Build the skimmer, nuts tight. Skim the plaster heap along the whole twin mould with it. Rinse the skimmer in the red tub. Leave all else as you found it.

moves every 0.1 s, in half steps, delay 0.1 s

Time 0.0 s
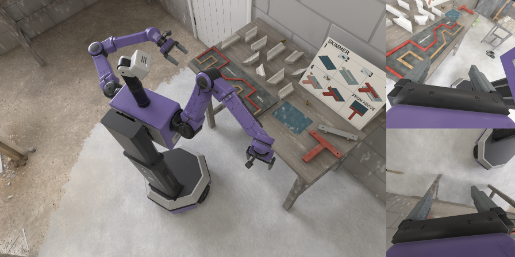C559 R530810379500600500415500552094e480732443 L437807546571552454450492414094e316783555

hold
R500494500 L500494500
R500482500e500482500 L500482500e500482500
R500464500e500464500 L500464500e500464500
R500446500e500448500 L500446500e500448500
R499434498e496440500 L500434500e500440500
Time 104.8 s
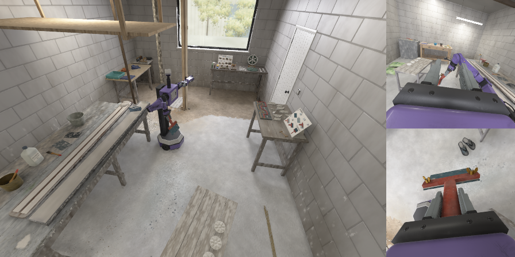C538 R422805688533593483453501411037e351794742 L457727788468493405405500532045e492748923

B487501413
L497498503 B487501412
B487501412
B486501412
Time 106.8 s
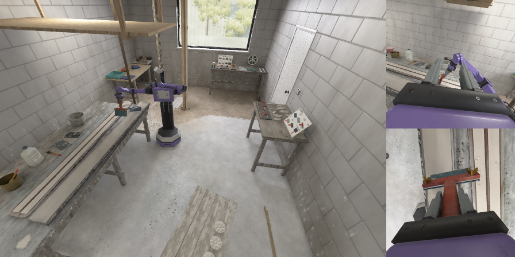C538 R224804790498593463400501508037e246794878 L329727797401493492492500600045e467748817

B494501458
B494501463
B495501467
R504496499 B496501473
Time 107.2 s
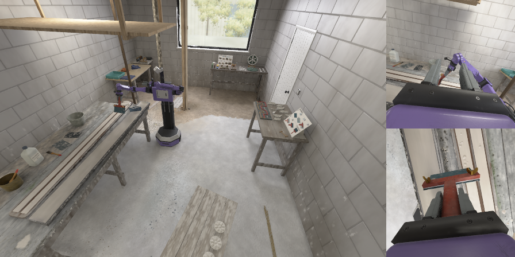C538 R214805812493593463402501520037e246794898 L319727806400493504504500600045e457748809

B497501478
B497501483
R503496497 L505500498 B498501488
L504498499 B499501494
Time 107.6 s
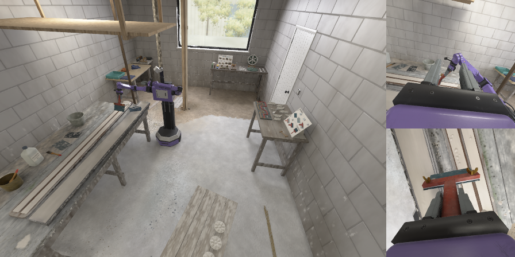C538 R209804824491593464404501526037e247794909 L314727811401493510510500599045e451748805

hold
hold
R491498520498498499500 L498520493499500496540 B500500500
R478500545497496501500 L493546485499500491540
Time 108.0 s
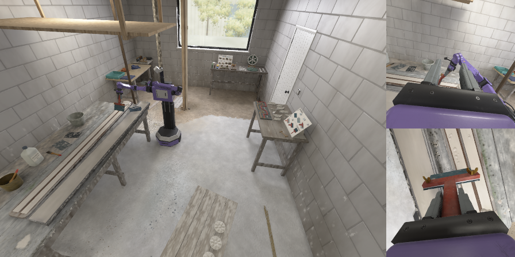C538 R209804825491593464404501527037e247794910 L314727812401493511511500599045e451748805

R460504577497494501500 L485582476499500485540
R446506600497490501500 L480608466498498480516
R436508615497490501500 L479626459498498476500
R433508625496488501500 L478634454497498473500
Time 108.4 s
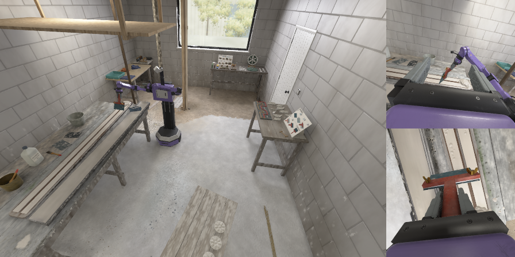C538 R203805836492592463403501523037e249796915 L311740808401501511511500599094e450751802

R434508627496490501500 L478636454497498473500
R435508630496488501500 L480638455497498473500e474530483
R439508631497488501500 L480638455497498473500e472528484
R445510633497488503500 L480638455499498474500e467530484
